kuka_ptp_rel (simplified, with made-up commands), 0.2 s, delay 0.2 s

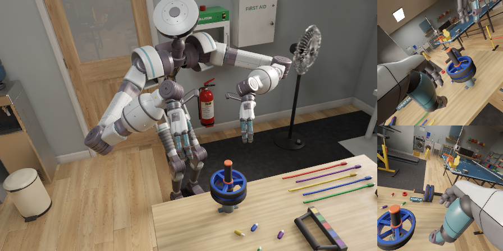R joints 71 53 -27 128 34 -108 81, 686 -321 1109, 26 12 -96, 75 -65 12, 85, tips 21 5 153, 30 111 155, 5 110 154. L joints 98 46 -76 123 42 -55 46, 688 -9 1024, 26 -17 -95, -74 60 -32, 34, tips 21 -31 153, 30 -85 154, 5 -85 154. Torso joints 449. Base. Camera 1427 -756 1774, -72 43 -54, 55 83 -8

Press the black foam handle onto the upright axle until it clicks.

R: PTP_REL {A1 -0.08, A2 0.10, A3 0.12, A4 0.11, A5 0.08, A6 0.02, A7 0.04}
R: GRIP(85.1)
L: PTP_REL {A1 0.02, A2 -0.02, A3 0.01, A4 0.11, A5 -0.07, A6 -0.12, A7 0.08}
L: GRIP(34.6)
